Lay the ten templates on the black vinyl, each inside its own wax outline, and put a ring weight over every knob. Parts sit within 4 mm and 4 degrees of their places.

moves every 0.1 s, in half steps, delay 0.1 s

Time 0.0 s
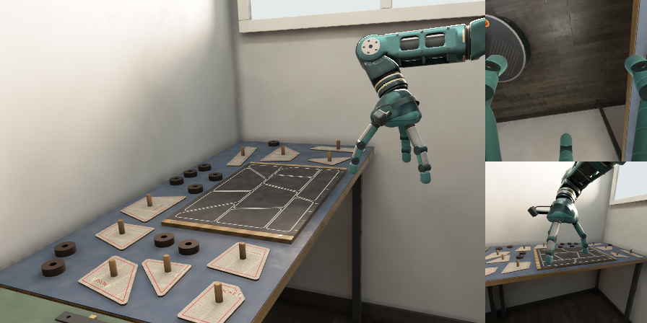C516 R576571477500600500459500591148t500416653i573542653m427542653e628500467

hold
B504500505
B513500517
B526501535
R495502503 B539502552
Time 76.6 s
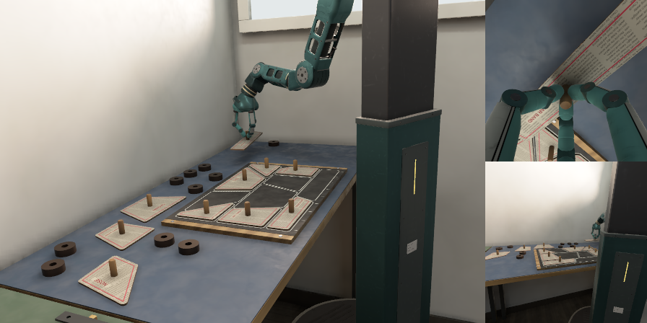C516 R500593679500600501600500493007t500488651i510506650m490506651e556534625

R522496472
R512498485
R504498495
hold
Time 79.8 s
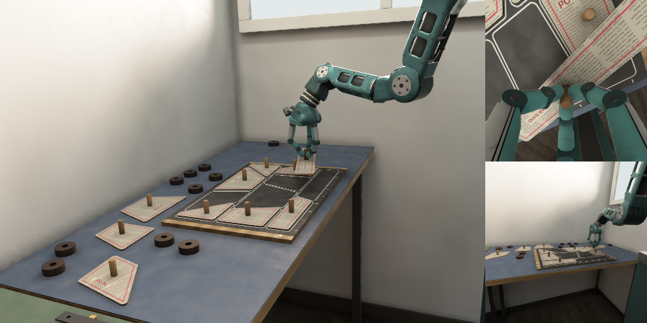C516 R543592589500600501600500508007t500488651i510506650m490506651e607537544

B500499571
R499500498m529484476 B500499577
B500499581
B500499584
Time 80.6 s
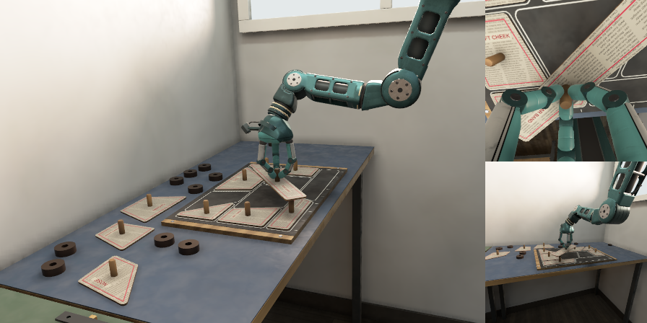C516 R518592543500600501588500548007t500488651i510506650m490506651e595537526

B501498581
R502498499 B501498577
B501498571
B501498564
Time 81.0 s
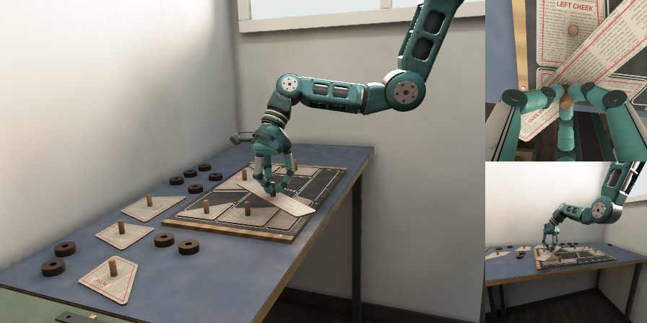C516 R514592514500600501574500567007t500488651i510506650m490506651e592537516

B501498556
B500498549
R499500503 B500498540
B501498530
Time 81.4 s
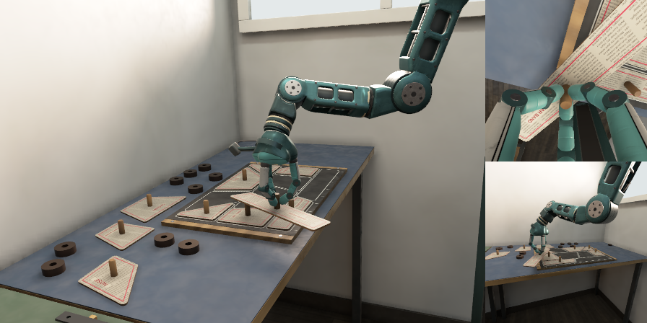C516 R515592492500600500561500579007t500488651i510506650m490506651e592537508

B501498519
B501498511
R499500503 B504498504
B512498500
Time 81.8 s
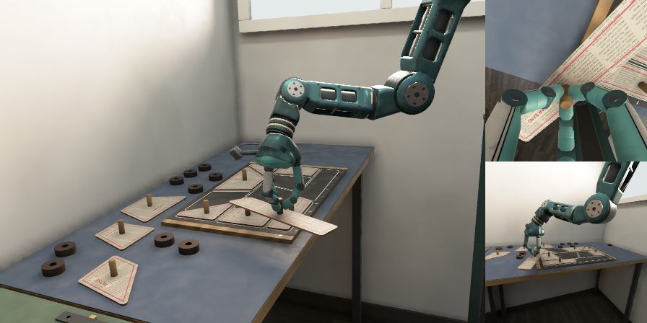C516 R516592486499600500557500582007t500488651i510506650m490506651e592537505

R498500501 B523498502
B535499508
B545500515
B554500516
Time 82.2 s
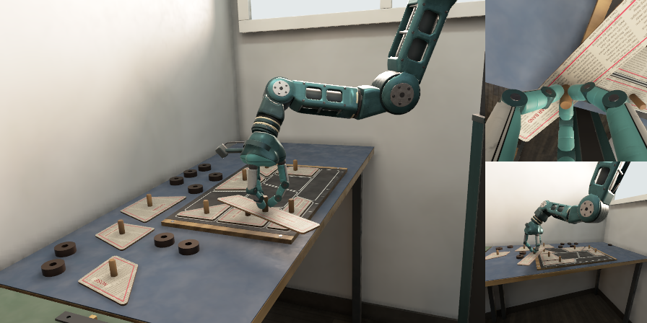C516 R505591489499600500559500581007t500488651i510506650m490506651e583537506

B561501515
B567502515
B570502514
B571503511
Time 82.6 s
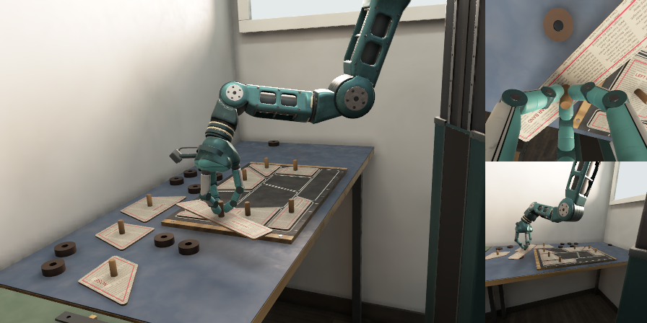C516 R483592486499600500558500581007t500488651i510506650m490506651e559537504

B569503509
B567503508
B562503504
B556503503
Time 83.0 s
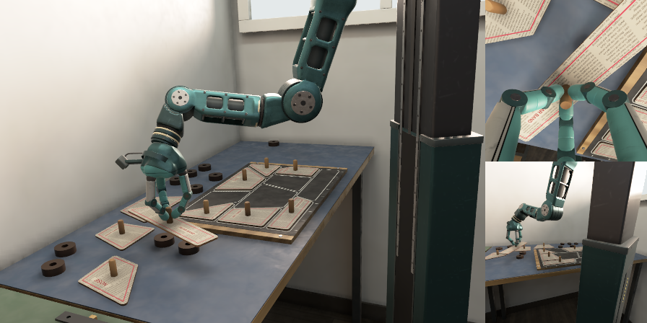C516 R454592483500600500557500582007t500488651i510506650m490506651e531537502

B547503501
B537502499
B526502497
B514502496
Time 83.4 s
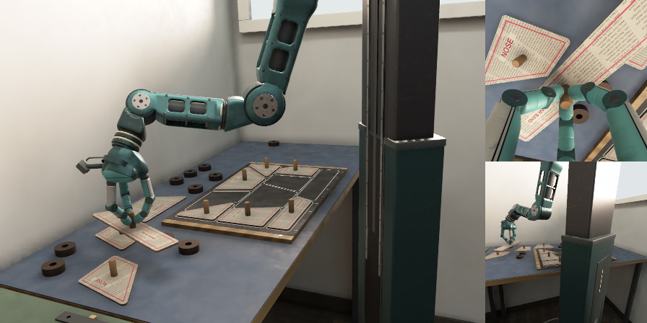C516 R434592479500600500556500583007t500488651i510506650m490506651e510537500

hold
hold
hold
hold
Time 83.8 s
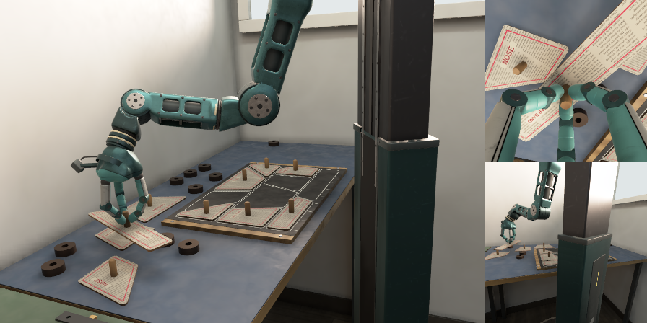C516 R431592480500600500557500582007t500488651i510506650m490506651e507537500

hold
hold
hold
hold
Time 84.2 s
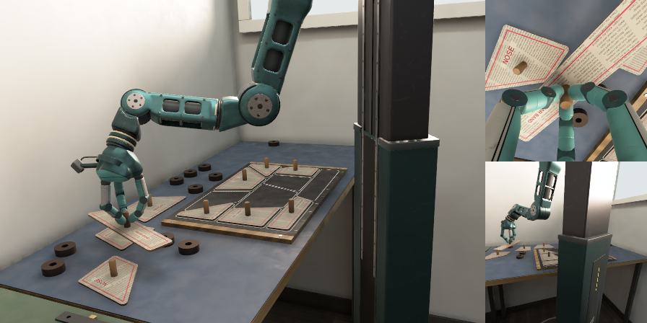C516 R431592480500600500556500583007t500488651i510506650m490506651e507537500

hold
R500500514500496500500 B500500500
R497502533500492500500
R497502563502484499500
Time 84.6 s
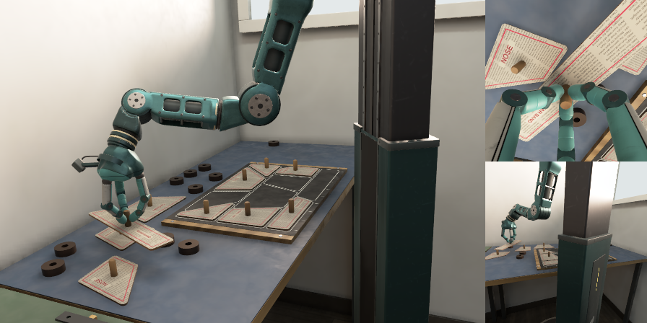C516 R431592482499600500555500584007t500488651i510506650m490506651e507537500

R497502589501478497500
R499502607501474497500
R498504614502472499500
R504504616502470499500
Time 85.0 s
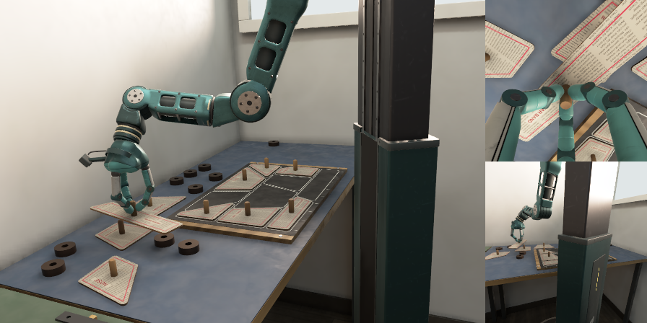C516 R431592500501600501541499591007t500488651i510506650m490506651e503536505

R504502616502470499500
R508500615502470499500
R511500616500470500500
R516500615500470500500
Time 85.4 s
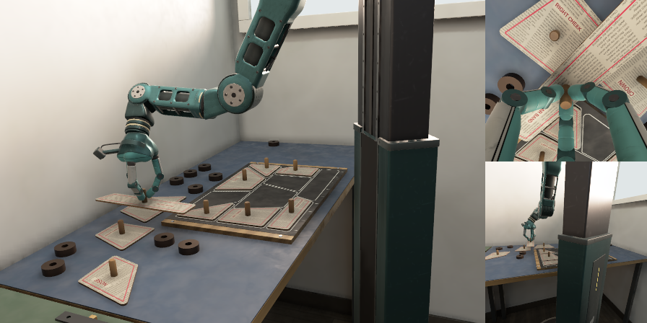C516 R432593524500600501521499598007t500488651i510506650m490506651e497532515

R518500616502470499500
R523498613502470499500
R530498611502470499500
R535500608502470499500
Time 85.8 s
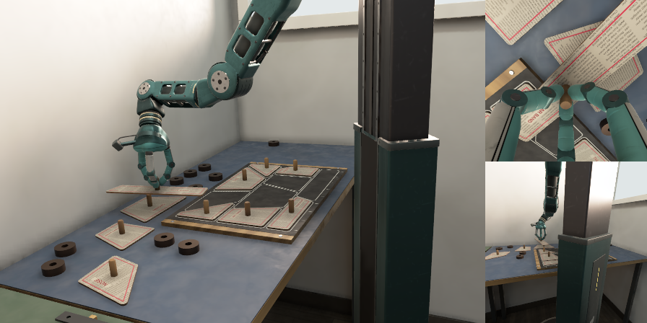C516 R436593547500600501500499600007t500488651i510506650m490506651e491525527

R541500607502470499500
R550498603503468501500
R558498600503468501500
R566500593503468501500
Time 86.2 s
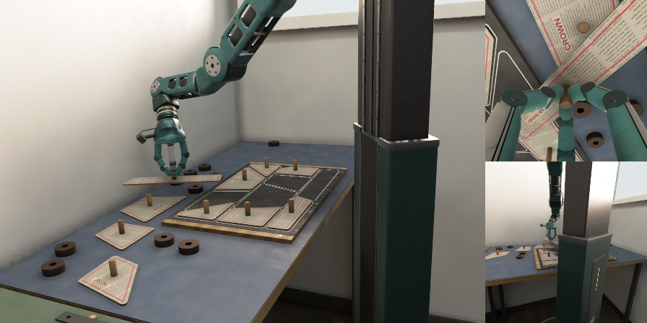C516 R445593569500600502478498598007t500488651i510506650m490506651e488517541

R571498588502468499500
R580500582503466498500
R585498579504466500500
R589500571503468501500
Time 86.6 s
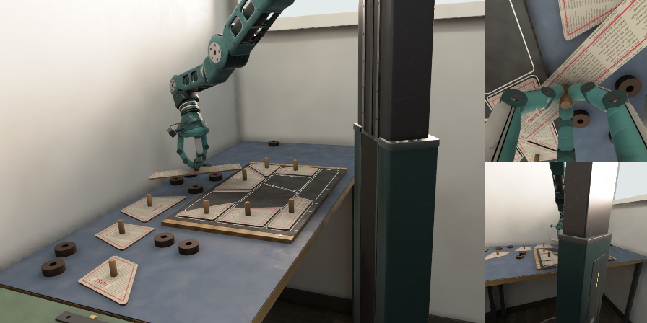C516 R461593587499600503456497590007t500488651i510506650m490506651e491509553

R592500568502468499500
R595500561502466499500
R597500557502466499500
R603500551499468498500t500522486i471485477
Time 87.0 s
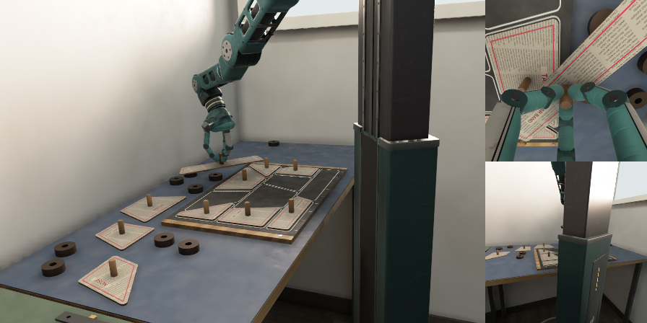C516 R480593601498600503437496577007t500488651i510506650m490506651e499509559

R604500546499468498500i471485477
R608500536502468499500i471485477
R612500524502466499500i471485477
R614500509499468498500i471485477
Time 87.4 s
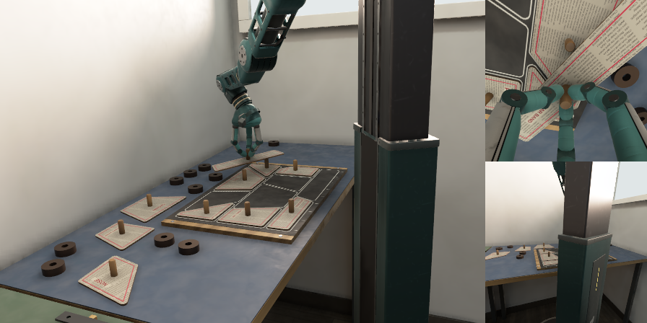C516 R502593609497600502421497561007t500488651i510506650m490506651e510513561

R612500494499470498500i471485477
R610500476499472498500i471485477
R607498459499474498500i471485477
R597494444497478499500i471485477
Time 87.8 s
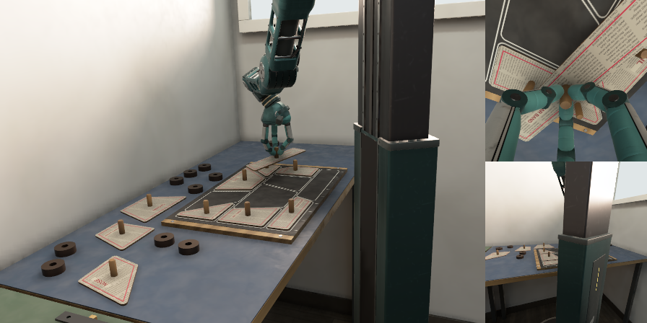C516 R525593607497600501410497543007t500488651i510506650m490506651e522524552

R590494432497480499500i471485477
R582500423497482499500i471485477
R575512420498482497500i471485477
R562530426500484496500i471485477
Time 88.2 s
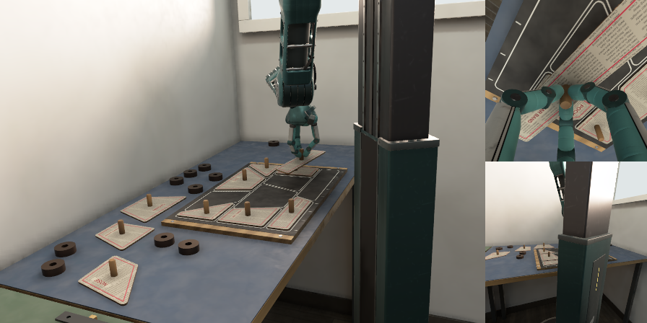C516 R541592595497600499405498531007t500488651i510506650m490506651e531534536

R546546438502486496500i471485477
R528546459503490498500i471485477
R516536476503494498500i471485477
R505518490i471485477
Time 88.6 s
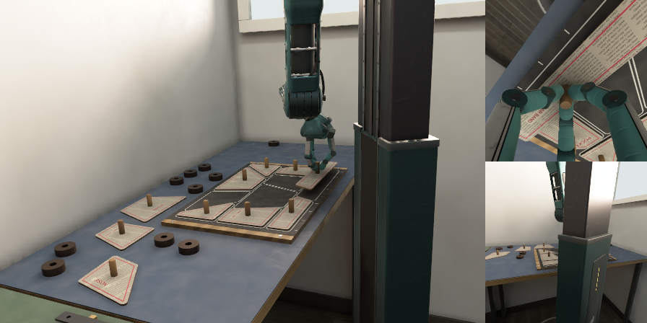C516 R552601582499600500402499521007t500488651i510506650m490506651e534539521

R502506496i471485477
R500500500i471485477
Ri471485477
R500502500i471485477
R499512498i471485477
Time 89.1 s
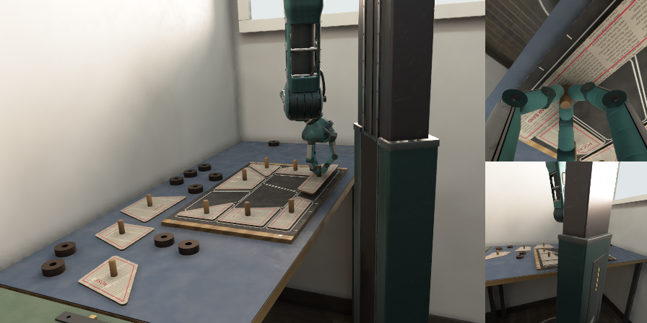C516 R553603581500600500402500521007t500488651i510506650m490506651e534539519

R497522499500498500500i471485477
R497522499i471485477
R499516498i471485477
R500508500i471485477
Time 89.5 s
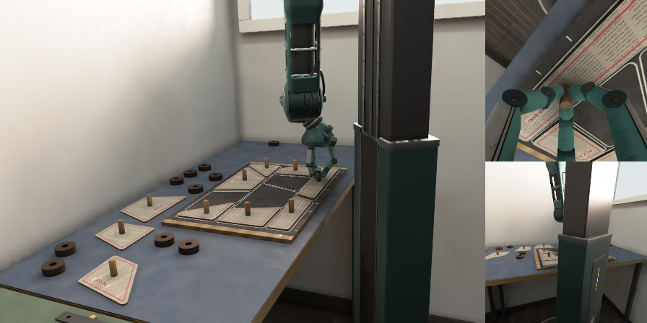C516 R552606581500600500402500520007t500488651i510506650m490506651e534539519

Ri471485477
Ri471485477
Ri471485477
Rt500517490i477488484m523487483
Rt500506497i492496495m508495495
R500504500t500499500i501500500m499500500
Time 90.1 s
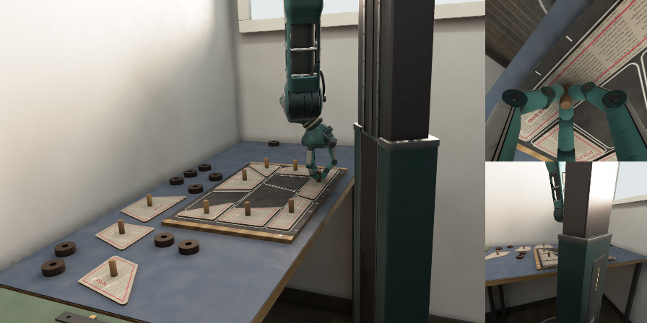C516 R552607581500600500402500520007t500488651i510506650m490506650e534539519

Rt500499500
Rt500498500i501501500m499501500
Rt500498500i501501500m499501500
R500498500t500494500i505503500m495503500
R500486500t500488501i513507501m488507501
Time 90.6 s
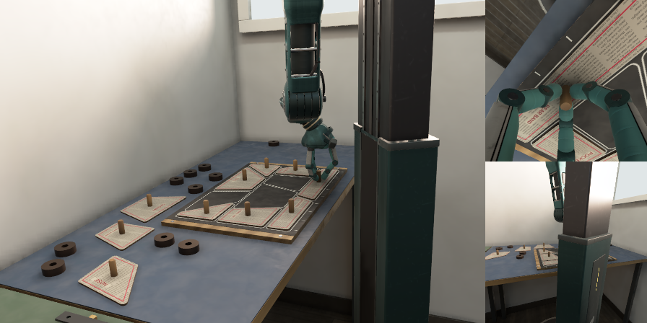C516 R552607581500600500402500520013t500485651i512507651m487507651e534539519

R497468502t500485501i514508501m486508501
R482448516500502500500
R464434532i506503501
R441440549500504500500t500498500
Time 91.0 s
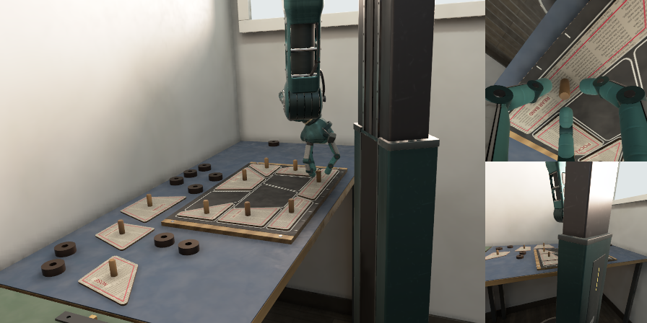C516 R551602582500600500402500520042t500470652i525515652m475515652e534539519

R423458555501506502500
R408484557501506502500
R399502554499506503500
R394514545499508503500
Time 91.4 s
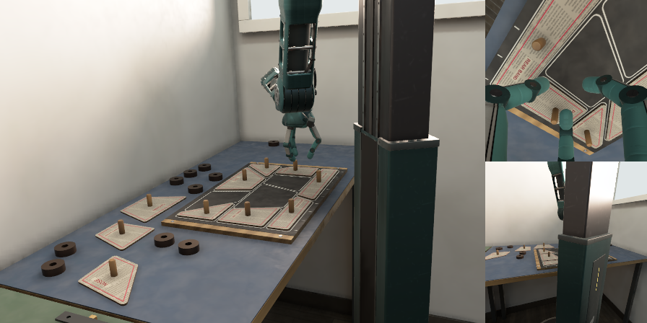C516 R537593592500600501403500524047t500468652i528516653m473516652e529536531

R393518536501508502500
R388520528501510502500
R386516517499512503500
R384510504498514501500
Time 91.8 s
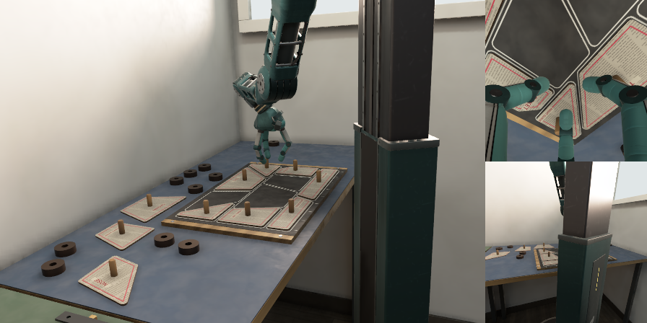C516 R514596600499600501404499529047t500468652i528516653m473516652e519529543

R384506492498516501500
R386502477498516501500
R389500466498518501500
R395500453499518498500
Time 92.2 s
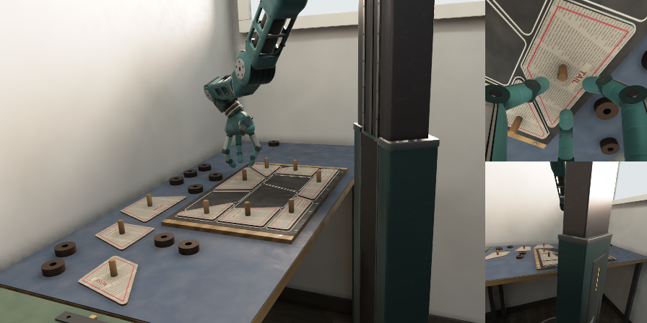C516 R491598599499600500408499540047t500468652i528516653m473516652e506520551

R398500443500520500500
R404500433498520501500
R408498428498520501500
R413498425500520500500
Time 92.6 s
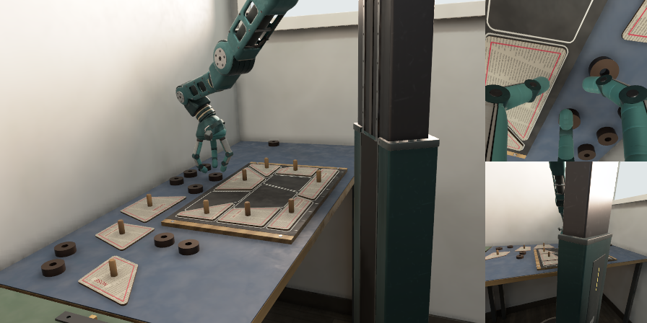C516 R472598590500600500414500550047t500468652i528516653m473516652e493512551

R418500417500520500500
R422500412498520501500
R427500409497520499500
R432498406499520498500
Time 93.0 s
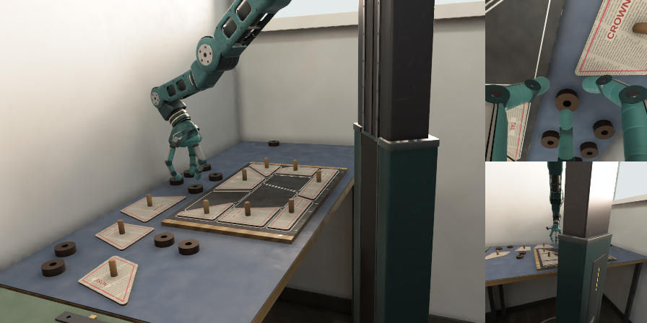C516 R454597574501600500421500562047t500468652i528516653m473516652e483510544

R435498404500522500500
R442500400500522500500
R449500395498520501500
R454498392498520501500
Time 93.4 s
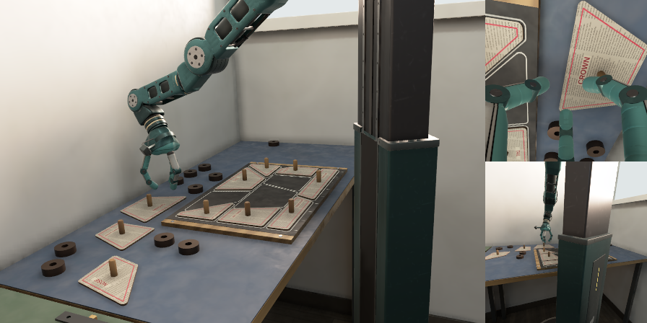C516 R440597554502600500432501573047t500468652i528516653m473516652e477511535

R460500391499520498500
R464498390499520498500
R469498387500520500500
R476496386500520500500
